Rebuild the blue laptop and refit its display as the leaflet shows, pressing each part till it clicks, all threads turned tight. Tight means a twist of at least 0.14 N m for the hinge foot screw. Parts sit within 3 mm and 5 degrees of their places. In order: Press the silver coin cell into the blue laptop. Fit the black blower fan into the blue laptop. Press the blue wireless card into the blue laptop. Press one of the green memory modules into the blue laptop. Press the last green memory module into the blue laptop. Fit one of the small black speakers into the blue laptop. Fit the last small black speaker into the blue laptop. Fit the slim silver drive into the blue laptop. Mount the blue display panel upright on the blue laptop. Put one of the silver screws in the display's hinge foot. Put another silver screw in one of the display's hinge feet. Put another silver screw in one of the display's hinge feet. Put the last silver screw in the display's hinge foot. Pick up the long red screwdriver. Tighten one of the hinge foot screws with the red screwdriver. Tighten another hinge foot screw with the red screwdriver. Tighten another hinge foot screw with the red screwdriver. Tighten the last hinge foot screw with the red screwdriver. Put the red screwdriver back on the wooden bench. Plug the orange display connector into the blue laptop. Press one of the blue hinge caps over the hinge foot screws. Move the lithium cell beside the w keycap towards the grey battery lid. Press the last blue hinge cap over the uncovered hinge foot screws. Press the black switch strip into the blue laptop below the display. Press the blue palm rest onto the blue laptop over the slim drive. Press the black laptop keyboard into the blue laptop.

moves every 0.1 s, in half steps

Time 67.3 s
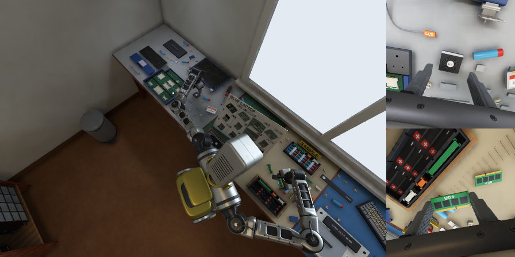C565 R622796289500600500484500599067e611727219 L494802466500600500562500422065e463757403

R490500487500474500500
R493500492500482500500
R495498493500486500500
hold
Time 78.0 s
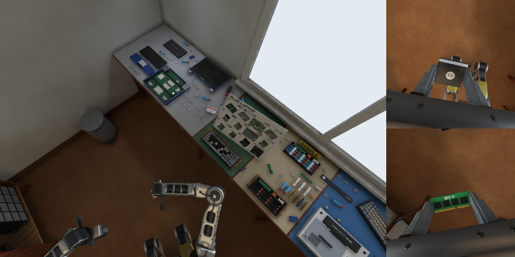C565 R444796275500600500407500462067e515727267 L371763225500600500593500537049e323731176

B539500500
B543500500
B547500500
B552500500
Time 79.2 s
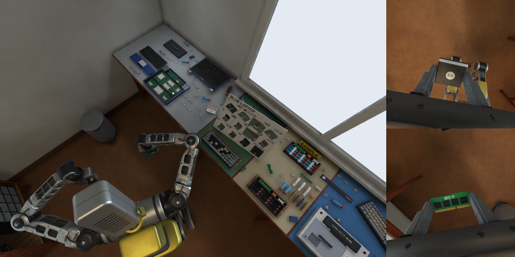C565 R418796339500600500407500462067e487727335 L344763289500600500593500538049e295731244

B574500500
B575500500
B576500500
B576500500
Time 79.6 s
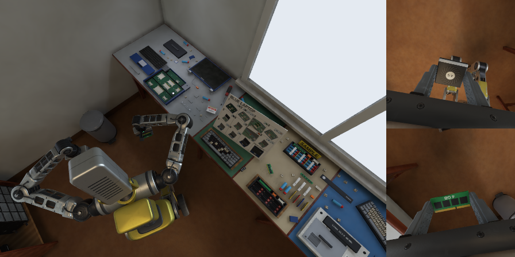C565 R405796373500600500407500462067e475727365 L331763323500600500593500537049e283731274

B575500500
B575500500
B574500500
B573501500
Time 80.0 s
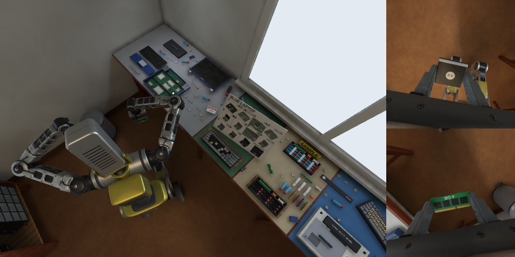C565 R392796403500600500407500462067e463727395 L319763353500600500593500537049e271731304

B571501500
B569500500
B567499500
B565500500
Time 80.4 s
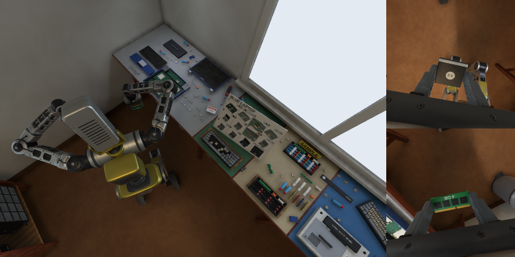C565 R381796430500600500407500462067e451727423 L307763380500600500593500537049e259731331

B562500500
B558500501
B555500501
B551500500
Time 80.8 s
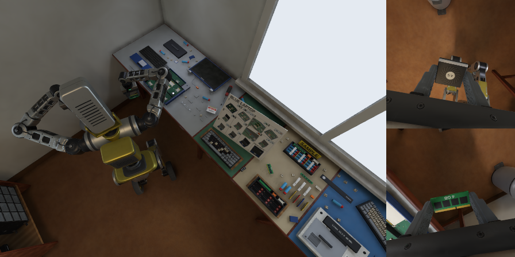C565 R371796454500600500407500462067e441727446 L297763404500600500593500538049e250731355

B547500499
B543500500
B539500500
B535500500
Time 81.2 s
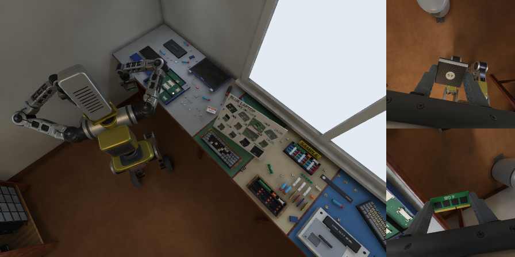C565 R364796472500600500407500462067e434727464 L290763421500600500593500538049e242731372

B530500500
B524500500
B519500500
B515500500
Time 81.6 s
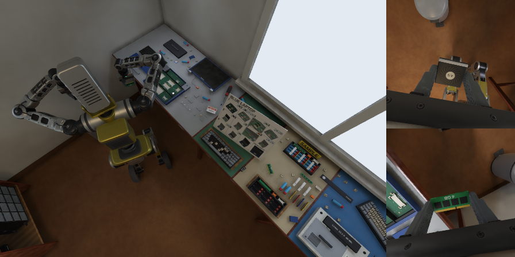C565 R360796482500600500407500462067e430727474 L286763432500600500593500538049e238731383

B510500500
hold
hold
hold
